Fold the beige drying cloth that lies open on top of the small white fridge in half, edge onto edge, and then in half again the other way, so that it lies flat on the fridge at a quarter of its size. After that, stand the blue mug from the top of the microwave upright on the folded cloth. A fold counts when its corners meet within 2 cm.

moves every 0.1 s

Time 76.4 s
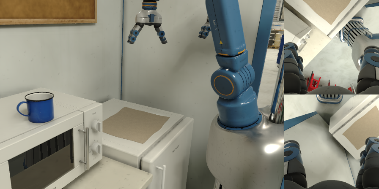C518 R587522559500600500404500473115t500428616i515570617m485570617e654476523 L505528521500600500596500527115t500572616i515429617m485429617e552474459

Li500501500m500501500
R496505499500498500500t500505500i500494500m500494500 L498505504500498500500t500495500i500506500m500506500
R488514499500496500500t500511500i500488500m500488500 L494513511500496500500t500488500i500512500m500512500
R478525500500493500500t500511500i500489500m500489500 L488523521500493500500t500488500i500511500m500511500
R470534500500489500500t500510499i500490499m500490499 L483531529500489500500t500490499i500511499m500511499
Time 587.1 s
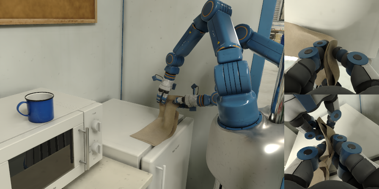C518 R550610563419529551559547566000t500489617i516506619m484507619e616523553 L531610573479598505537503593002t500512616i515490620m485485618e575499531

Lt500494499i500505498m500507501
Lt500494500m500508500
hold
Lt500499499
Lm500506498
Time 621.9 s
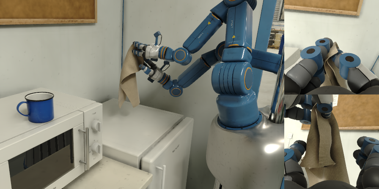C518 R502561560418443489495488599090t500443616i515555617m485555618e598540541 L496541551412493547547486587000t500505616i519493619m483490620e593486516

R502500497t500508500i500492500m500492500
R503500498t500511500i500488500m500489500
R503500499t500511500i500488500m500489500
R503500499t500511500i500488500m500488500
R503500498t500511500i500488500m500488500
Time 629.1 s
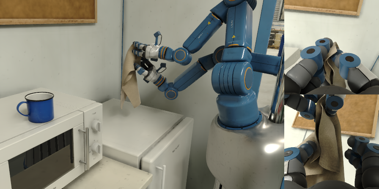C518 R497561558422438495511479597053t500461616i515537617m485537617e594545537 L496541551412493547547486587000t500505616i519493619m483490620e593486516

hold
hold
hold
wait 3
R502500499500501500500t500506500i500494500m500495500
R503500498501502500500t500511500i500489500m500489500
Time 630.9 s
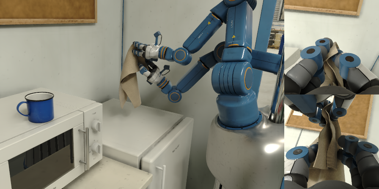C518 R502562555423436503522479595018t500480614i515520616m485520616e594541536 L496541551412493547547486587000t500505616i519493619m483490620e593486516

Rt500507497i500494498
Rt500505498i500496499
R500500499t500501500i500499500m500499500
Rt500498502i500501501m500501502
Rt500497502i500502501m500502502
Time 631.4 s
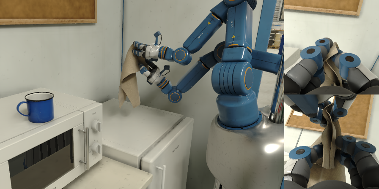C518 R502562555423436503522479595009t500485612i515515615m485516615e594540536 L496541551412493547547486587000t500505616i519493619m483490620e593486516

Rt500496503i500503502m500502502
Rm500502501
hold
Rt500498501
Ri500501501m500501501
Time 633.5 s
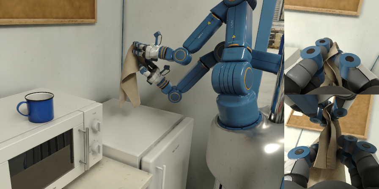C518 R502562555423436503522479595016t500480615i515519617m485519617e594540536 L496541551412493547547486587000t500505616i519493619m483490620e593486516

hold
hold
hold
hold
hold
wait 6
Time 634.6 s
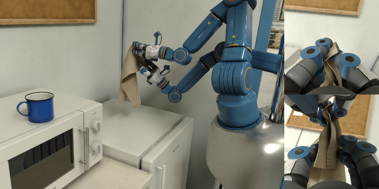C518 R502562555423436503522479595016t500480615i515519617m485519617e594540536 L496541551412493547547486587000t500505616i519493619m483490620e593486516

R501499501t500498501i500502500m500502500
R502499502t500494501i500506500m500505500
R502499503t500490500i500510500m500509500
R501499504t500490500i500510500m500509500
R500499504
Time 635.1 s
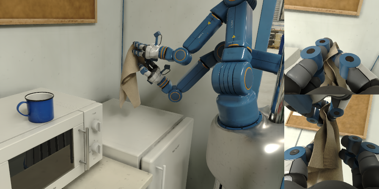C518 R502561557423436503522479595033t500472616i515527617m485526617e595540537 L496541551412493547547486587000t500505616i519493619m483490620e593486516

R499500503
R497500503
R495500503
R495500502
R496500502
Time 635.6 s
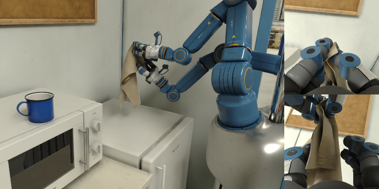C518 R500562558423436503522479595038t500469616i515530617m485529617e594543537 L496541551412493547547486587000t500505616i519493619m483490620e593486516

hold
hold
hold
hold
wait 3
R500499498t500505500i500496500m500496500
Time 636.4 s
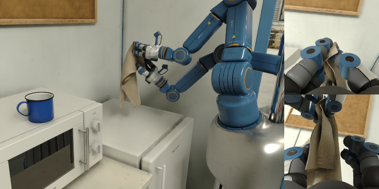C518 R500562559423436503522479595038t500469616i515530617m485529617e594543537 L496541551412493547547486587000t500505616i519493619m483490620e593486516

R500500497
R499500497t500505500i500496500m500496500
R499500497t500505500i500495500m500495500
R499500496t500504500i500495500
Rt500501500i500499500m501500500
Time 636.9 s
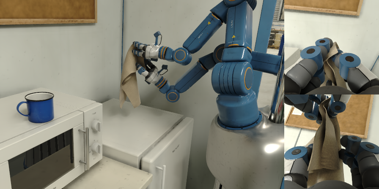C518 R500562557423436503522479595026t500476616i515524617m485524617e594543536 L496541551412493547547486587000t500505616i519493619m483490620e593486516

R500500498t500504498i500497499m500497499
Rt500509496i500494497m500493497
Rt500511494i500491496m500490496
hold
Rt500505498m500495498
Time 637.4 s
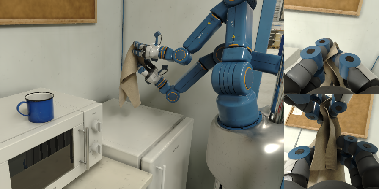C518 R500562557423436503522479595008t500486611i515516614m485516614e594543536 L496541551412493547547486587000t500505616i519493619m483490620e593486516

Rt500501501i500498500m500499500
Rt500499502i500501501m500501501
Rt500497503i500502502m500502502
Rt500497502i500503502m500503502
Rt500497502
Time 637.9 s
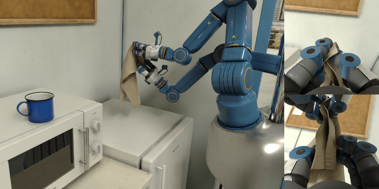C518 R500562557423436503522479595010t500484613i515517615m485516615e594543536 L496541551412493547547486587000t500505616i519493619m483490620e593486516

hold
Rt500498501i500502501m500502501
Rt500498501
Rt500498501
Rt500498501m500501501
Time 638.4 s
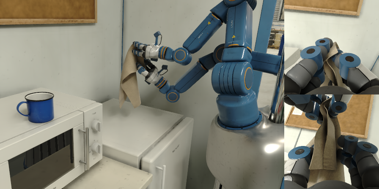C518 R500562557423436503522479595015t500482615i515519616m485518616e594543536 L496541551412493547547486587000t500505616i519493619m483490620e593486516

Ri500501501m500501501
hold
hold
hold
hold
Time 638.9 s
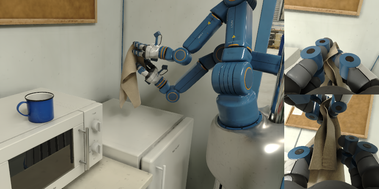C518 R500562557423436503522479595017t500481615i515520617m485519617e594543536 L496541551412493547547486587000t500505616i519493619m483490620e593486516

hold
hold
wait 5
R501500500500499500500t500499501i500501500m500501500
R503500500499498499500t500496501i500503500m500503500
R505500501498496498500t500493501i500505500m500506500
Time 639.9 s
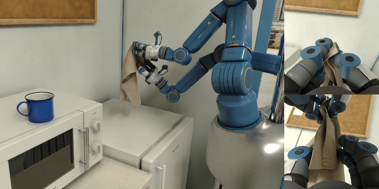C518 R500562557423436502520479596019t500480616i515521617m485520617e594542537 L496541551412493547547486587000t500505616i519493619m483490620e593486516

R507499501497494498500t500492500i500506500m500506500
R508499501497493498500m500505500
R507499501497492497500t500497500
R507499501498493497500
R507499501498493498500
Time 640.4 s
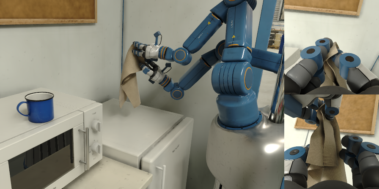C518 R504562558420440496507483598032t500472616i515526617m485526617e597538540 L496541551412493547547486587000t500505616i519493619m483490620e593486516

R507499501497493498500
R507499501497493497500
R506500501498495498500
R504500501499497499500
hold
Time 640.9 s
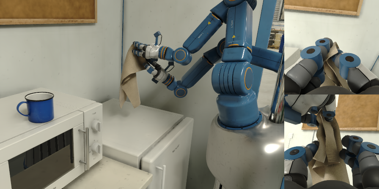C518 R507562559418443490496487599032t500472616i515527617m485526617e599536542 L496541551412493547547486587000t500505616i519493619m483490620e593486516

hold
hold
R498499499
R497499500501501501500
R495499501502503502500e495505495
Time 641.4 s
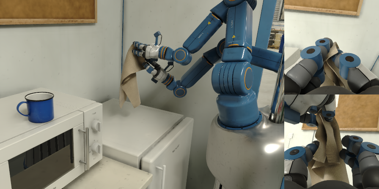C518 R506562559419443490497486599032t500472616i515527617m485526617e599536542 L496541551412493547547486587000t500505616i519493619m483490620e593486516

R493499501502504502500
R492500501503504502500
R492499502503504502500
R492499502503504502500
R492499501503505502500
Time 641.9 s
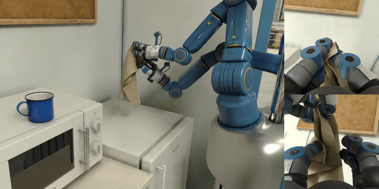C518 R502561560421440493505481598032t500472616i515527617m485526617e596541539 L496541551412493547547486587000t500505616i519493619m483490620e593486516

R492499501502505502500
R492499501502504501500
R494500501502503501500
R497500501
hold
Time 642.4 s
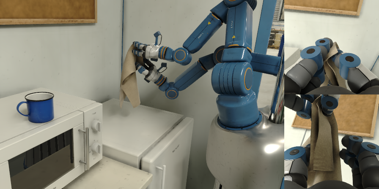C518 R498561560422438495511478597032t500472616i515527617m485526617e595545538 L496541551412493547547486587000t500505616i519493619m483490620e593486516

R500499500
hold
hold
hold
hold
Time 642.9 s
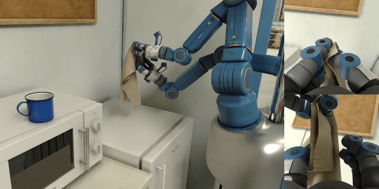C518 R498561560422438495511479597032t500472616i515527617m485526617e595545538 L496541551412493547547486587000t500505616i519493619m483490620e593486516

hold
hold
hold
hold
hold
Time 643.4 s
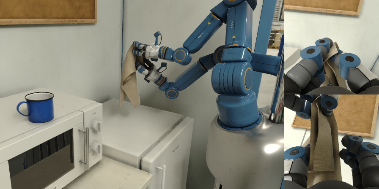C518 R498561560422438495511479597032t500472616i515527617m485526617e595545538 L496541551412493547547486587000t500505616i519493619m483490620e593486516

hold
hold
hold
hold
hold
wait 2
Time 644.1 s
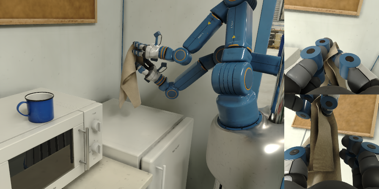C518 R498561560422438495511479597032t500472616i515527617m485526617e595545538 L496541551412493547547486587000t500505616i519493619m483490620e593486516

hold
hold
R501500499501504501500
R502500499501507502500
R502500499500509503500
R502500499500510503500
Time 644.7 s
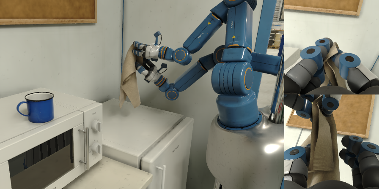C518 R499561560423436502520478595032t500472616i515527617m485526617e594544537 L496541551412493547547486587000t500505616i519493619m483490620e593486516

R502500498501509502500
R502499498501508502500
hold
hold
hold
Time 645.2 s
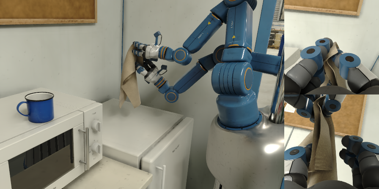C518 R500561560426434510531478592032t500472616i515527617m485526617e594544536 L496541551412493547547486587000t500505616i519493619m483490620e593486516

hold
hold
hold
R500499499
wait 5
Rt500505500i500496500m500496500
R500500499i500495500m500495500
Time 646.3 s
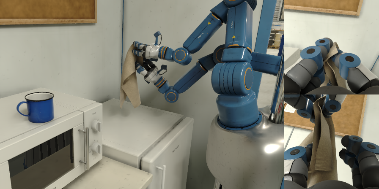C518 R500561560426434510531478592031t500473616i515526617m485526617e594544536 L496541551412493547547486587000t500505616i519493619m483490620e593486516

R500500498t500506500i500495500
R499500497t500506500i500495500m500495500
R499500497t500506500i500495500m500495500
R499500497t500506500i500495500m500495500
Rt500506500i500495500m500495500
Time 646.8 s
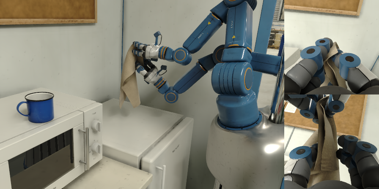C518 R499561558426434510531478593016t500481616i515520618m485519618e593544536 L496541551412493547547486587000t500505616i519493619m483490620e593486516

R500500498t500506500i500494500m500495500
Rt500506500i500494500m500494500
Rt500506499i500493502m500493502
Rt500506500i500493502m500493502
Rt500506499i500492500m500492500
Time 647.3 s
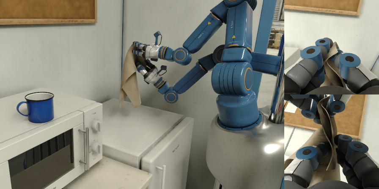C518 R499561558426434510531478593002t500489616i515513621m485513620e593544535 L496541551412493547547486587000t500505616i519493619m483490620e593486516

Rt500506499
Rt500505499i500493497
Rt500504498i500497499m500497499
Rt500509494i500491496m500492496
Rt500515490i500486493m500486493
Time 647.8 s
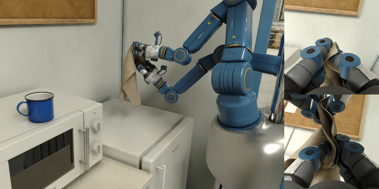C518 R499561558426434510531478593000t500490618i515512621m485512621e593544535 L496541551412493547547486587000t500505616i519493619m483490620e593486516

Rt500519486i500482490m500482490
Rm500483491
hold
hold
hold
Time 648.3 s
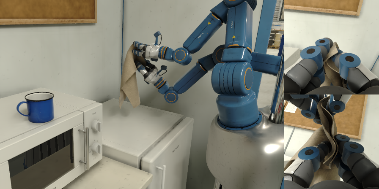C518 R499561558426434510531478593000t500489618i515512621m485510620e593544535 L496541551412493547547486587000t500505616i519493619m483490620e593486516

hold
hold
hold
hold
hold
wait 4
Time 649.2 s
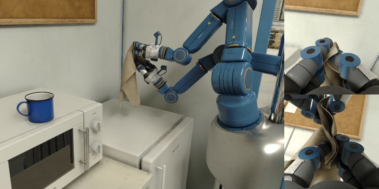C518 R499561558426434510531478592000t500489618i515512621m485510620e593544535 L496541551412493547547486587000t500505616i519493619m483490620e593486516

Le508505505
Le518514512
Le524520516
Le524523516
Le523524515
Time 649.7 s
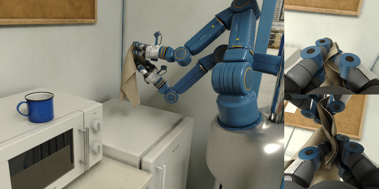C518 R499561558426434510531478592000t500489618i515512621m485510620e593544535 L496541551412493547547486587000t500505616i519493619m483490620e602494523

Le522525515
Le518523513
Re502502504
Re505502507
Re506503509
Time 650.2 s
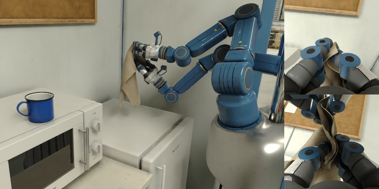C518 R499561558426434510531479592000t500489618i515512621m485510620e594545537 L496541551412493547547486587000t500505616i519493619m483490620e609503528

R501500499499501499500 L500500499499500499500
Re506498506 L501500500498500498500
R502500498498500498500 L501500500498500497500
R503502497497501496500 L501501500498500496500
R504502496496501495500 L501501500497501495500
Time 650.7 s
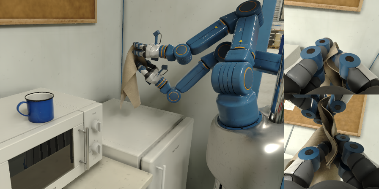C518 R500562557423437513532480593000t500489618i515512621m485510620e597542540 L496542551412498547546486588000t500505616i519493619m483490620e609500525

R506502495495501494500 L501502500495501494500
R507502494494502492500 L501503499494501492500
R508502494493502491500 L501502500494501491500
R508502493493502490500 L501502500493501490500e495481479
R508502493493503490500 L501503500492501489500
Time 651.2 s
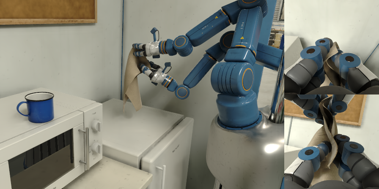C518 R504563554415452522532486593000t500489618i515512621m485510620e601531542 L496543551414517548546488588000t500505616i519493619m483490620e606490516

R508501493492503490500 L501504500492501489500
R508500493492502489500 L501503501492501489500
R508500493493502489500 L501503500492501489500
R508499493493503490500 L501503501493501489500
R507498493492503489500 L500503501493501489500
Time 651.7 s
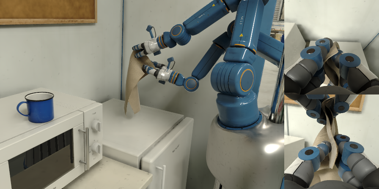C518 R509564551409476533536492593000t500489618i515512621m485510620e606518541 L497545552422544545546491589000t500505616i519493619m483490620e599480503

R507498494492503489500 L500504500492501489500
R507497494493503489500 L501504501492501490500
R506497494493502489500 L501503501493501490500
R506496494492502489500 L501503501493501489500
R505496494493503489500 L501504501492501489500
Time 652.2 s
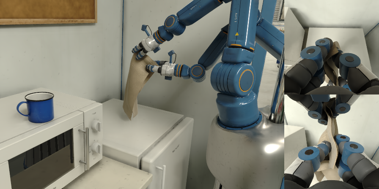C518 R513562548408501539539497592000t500489618i515512621m485510620e613505538 L497547552434565538546494589000t500505616i519493619m483491620e588474493

R505496494493503489500 L500504501492501489500
R505496495493502489500 L500503501493501489500
R504495495493502489500 L501503501493501489500
R504495495493503489500 L500504501492501489500
R504494496493503489500 L500504501492502489500
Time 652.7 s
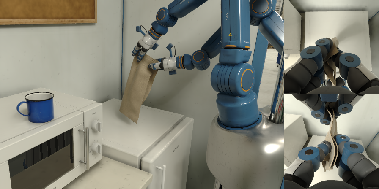C518 R515560545413525542543499590000t500489618i515512621m485510620e619495532 L497550553451582529547497588000t500505616i519493619m483491620e575472489

R503494496493502488500 L500504501493501489500
R503494496493502488500 L500504501493501490500e477502501
R503494497493503489500 L501504501493501490500
R502494497494503489500 L501503501493501490500
R502495497494502489500 L500503501493501490500
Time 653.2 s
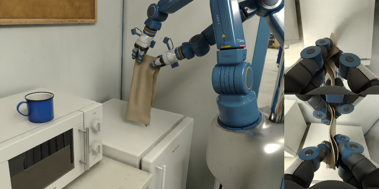C518 R517557544423548541547500588000t500489618i515512621m485510620e622486521 L497552554469593518548499588000t500505616i519493619m482491620e564473490

R502495498494502490500 L500503501494501491500
R501495498495502492500e495493473 L500503501495501493500
R500495498497501495500e496496478 L500502500496501494500
R500496498497501496500e497498486 L500502500497500496500
R500498499498501497500e499499495 L500501501498500497500
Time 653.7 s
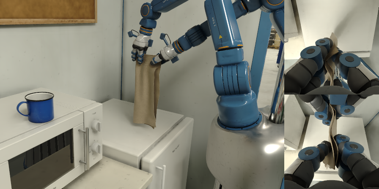C518 R516554543430560539549500587000t500489618i515512621m485510620e621483509 L497553554481597511549500587000t500505616i519493619m482491620e559476495

R500498500499501498500 Le494501501
R501500500499500498500 L500500500500500499500
R501500499
R501499499500500500500
L500500500
